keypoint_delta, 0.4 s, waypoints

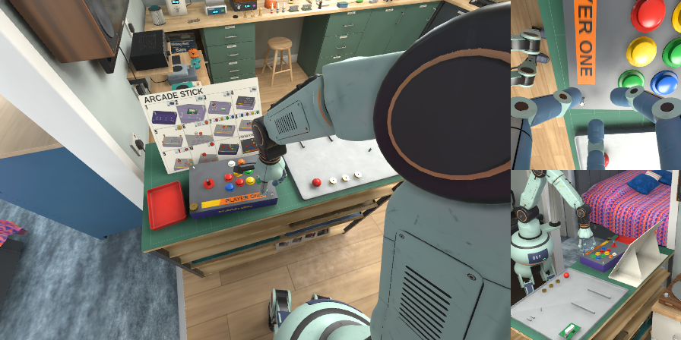R 40 569 328, 0 100 1, 30 -1 95, 34, tips 0 -25 147, 22 13 147, -22 13 146. Base. Camera 673, 0 83 56, 100 0 0

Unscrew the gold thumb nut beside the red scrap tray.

R343497459498499494496499504t500500500i499499500m500500500
